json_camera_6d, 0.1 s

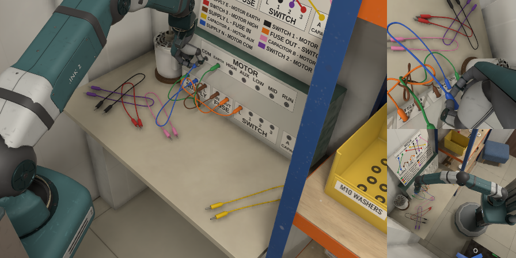R 14 -188 1260, 63 58 51, -65 4 76, 1, tips 17 35 106, 19 56 108, 7 46 62. Base. Camera 1717, 1 -72 -70
{"arm": {"position": [0.014, -0.188, 1.260], "rotation": [-0.422, 0.812, -0.403, -0.649, 0.039, 0.759], "gripper": 0.001, "thumb": [0.017, 0.035, 0.106], "index": [0.019, 0.056, 0.108], "middle": [0.007, 0.046, 0.062]}, "base": [0.000, 0.000, 0.000]}

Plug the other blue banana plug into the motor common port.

{"arm": {"position": [0.014, -0.188, 1.261], "rotation": [-0.430, 0.811, -0.396, -0.646, 0.030, 0.763], "gripper": 0.000, "thumb": [0.018, 0.044, 0.102], "index": [0.021, 0.048, 0.103], "middle": [0.007, 0.045, 0.062]}, "base": [0.000, 0.000, 0.000]}
